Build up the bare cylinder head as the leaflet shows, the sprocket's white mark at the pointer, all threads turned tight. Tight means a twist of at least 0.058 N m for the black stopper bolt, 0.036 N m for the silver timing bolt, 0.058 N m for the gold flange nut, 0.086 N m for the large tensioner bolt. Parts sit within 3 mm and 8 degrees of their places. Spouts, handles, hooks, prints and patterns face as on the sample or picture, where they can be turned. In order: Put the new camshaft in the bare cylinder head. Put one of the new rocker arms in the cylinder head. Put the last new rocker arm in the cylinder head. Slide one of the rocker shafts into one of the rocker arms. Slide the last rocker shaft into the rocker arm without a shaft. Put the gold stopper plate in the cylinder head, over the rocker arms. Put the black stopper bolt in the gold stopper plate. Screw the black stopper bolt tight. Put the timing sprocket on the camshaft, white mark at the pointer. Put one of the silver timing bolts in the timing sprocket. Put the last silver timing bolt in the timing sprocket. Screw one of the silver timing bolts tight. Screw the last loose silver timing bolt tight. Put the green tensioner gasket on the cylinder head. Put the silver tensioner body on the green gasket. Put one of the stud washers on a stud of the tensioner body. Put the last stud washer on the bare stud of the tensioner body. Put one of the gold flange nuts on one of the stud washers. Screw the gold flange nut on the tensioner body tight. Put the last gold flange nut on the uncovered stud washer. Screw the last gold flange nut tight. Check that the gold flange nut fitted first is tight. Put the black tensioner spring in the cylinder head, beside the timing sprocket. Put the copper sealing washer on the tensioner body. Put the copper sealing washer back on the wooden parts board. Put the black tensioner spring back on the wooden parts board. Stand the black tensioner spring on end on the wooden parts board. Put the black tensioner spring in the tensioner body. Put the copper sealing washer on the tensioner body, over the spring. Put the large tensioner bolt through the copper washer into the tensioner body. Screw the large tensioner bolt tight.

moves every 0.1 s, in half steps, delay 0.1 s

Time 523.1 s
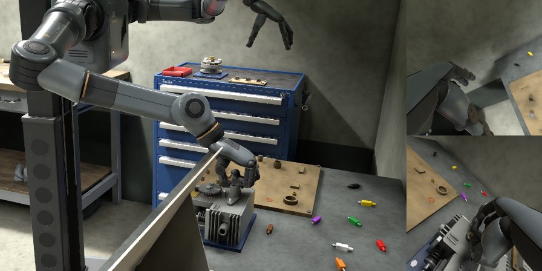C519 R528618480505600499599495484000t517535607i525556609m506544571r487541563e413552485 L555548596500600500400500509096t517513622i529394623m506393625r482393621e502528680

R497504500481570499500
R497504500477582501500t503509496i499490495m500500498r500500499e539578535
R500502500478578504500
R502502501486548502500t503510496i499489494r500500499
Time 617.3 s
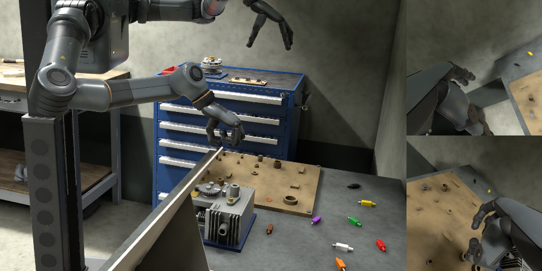C519 R522613540502600500599498487006t517530607i525562609m506544574r487540567e421567491 L555548596500600500400500509096t517513622i529394623m506393625r482393621e502529680

R491518599500504500500
R490522598499504502500e544550548
R491530596500504503500e544546553
R491540589500504503500e535544554
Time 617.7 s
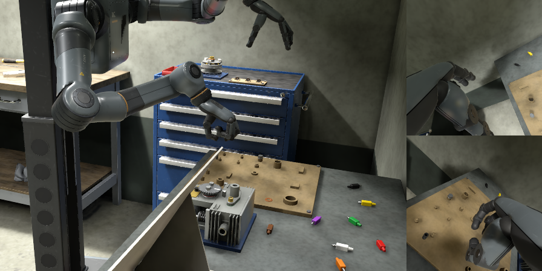C519 R520617562501600500599499484006t517530607i525562609m506544574r487540567e430579500 L555548596500600500400500509096t517513622i529394623m506393625r482393621e502529680

R491550575500504500500e523540551
R495554555500504500500e513530541
R498544530
R498530513
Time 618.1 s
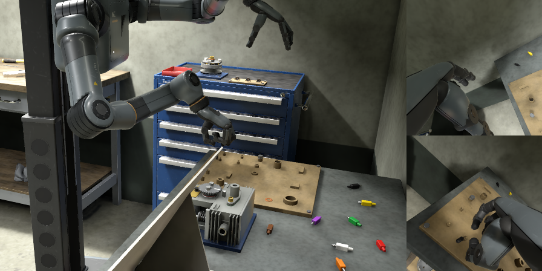C519 R519628576500600500598500481006t517530607i525562609m506544574r487540567e436587511 L555548596500600500400500509096t517513622i529394623m506393625r482393621e502528680

R498516503
hold
hold
hold
R500504500
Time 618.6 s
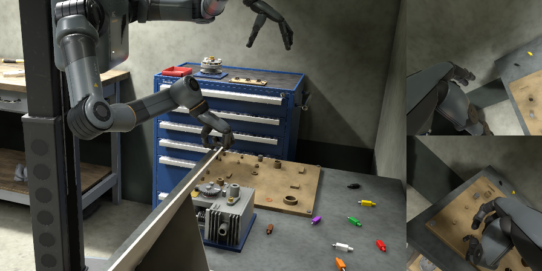C519 R519630577500600500598500481006t517530607i525562609m506544574r487540567e436588512 L555548596500600500400500509096t517513622i529394623m506393625r482393621e502528680

R500508500
R500516500
R499522502
R499520502
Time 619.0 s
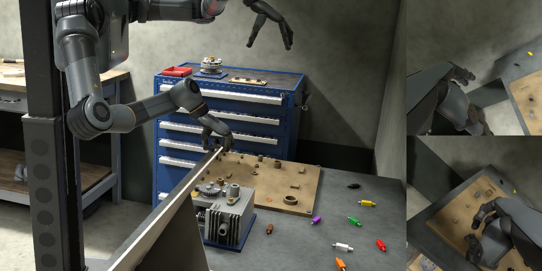C519 R519633577500600500598500481006t517530607i525562609m506544574r487540567e435589513 L555548596500600500400500509096t517513622i529394623m506393625r482393621e502528680

R500512500
hold
hold
Rt500503500i500497500
Rt500505500i500495500
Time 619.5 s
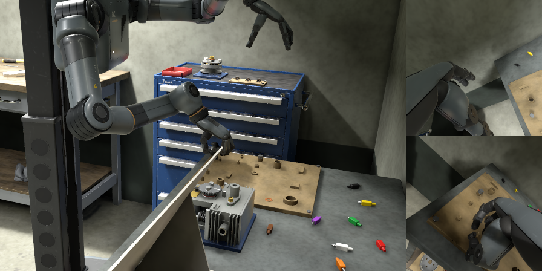C519 R519635577500600500598500481006t517530607i525562609m506544574r487540567e435589513 L555548596500600500400500509096t517513622i529394623m506393625r482393621e502528680

Rt500505500i500495500
Ri500495500
Rt500502500i500495500
Rt500502500i500497500
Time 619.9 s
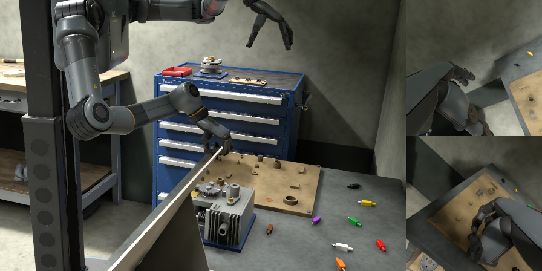C519 R519635577500600500598500481000t517535607i525557609m506544574r487540567e435589513 L555548596500600500400500509096t517513622i529394623m506393625r482393621e502528680

Rt500500499i500498498
Rt501502498i500497497m500500497r500500497
hold
R500498500t501504499i500497499m500500497r500500497
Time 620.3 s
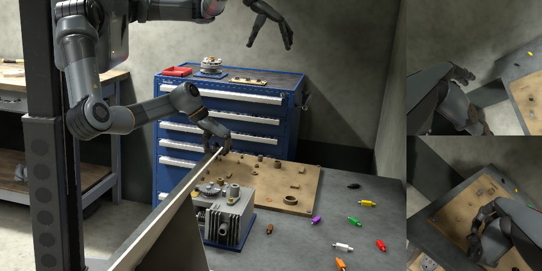C519 R519635577500600500598500481000t517535607i525555608m506544574r487540566e435589513 L555548596500600500400500509096t517513622i529394623m506393625r482393621e502528680

R500494500t501503499i500498500m500500497r500500497
R500484500m500500497r500500497
R498478499r500501498
R498478499t500502499
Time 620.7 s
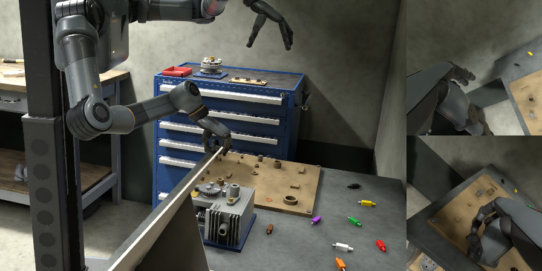C519 R519634577500600500598500481000t517535607i525555609m506544569r487540562e435589513 L555548596500600500400500509096t517513622i529394623m506393625r482393621e502528680

R500482500
R502488501
hold
hold
